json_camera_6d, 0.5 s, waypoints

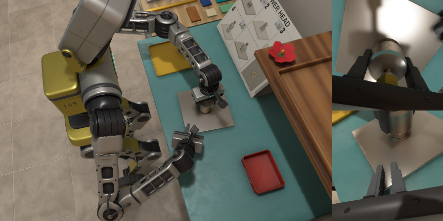R 100 69 1082, 22 -49 85, 97 18 -14, 14. L 160 -26 1097, 5 44 90, -94 32 -10, 59. Base. Camera 1034, -5 -44 -90
{"right": {"position": [0.100, 0.069, 1.082], "rotation": [0.086, -0.853, -0.515, 0.973, 0.183, -0.142], "gripper": 0.014}, "left": {"position": [0.160, -0.026, 1.097], "rotation": [0.332, 0.840, -0.430, -0.942, 0.320, -0.102], "gripper": 0.059}, "base": [0.000, 0.000, 0.000]}

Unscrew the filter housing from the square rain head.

{"right": {"position": [0.100, 0.069, 1.084], "rotation": [0.088, -0.855, -0.511, 0.973, 0.184, -0.140], "gripper": 0.014}, "left": {"position": [0.160, -0.026, 1.098], "rotation": [0.998, 0.016, -0.067, -0.044, 0.900, -0.433], "gripper": 0.049}, "base": [0.000, 0.000, 0.000]}
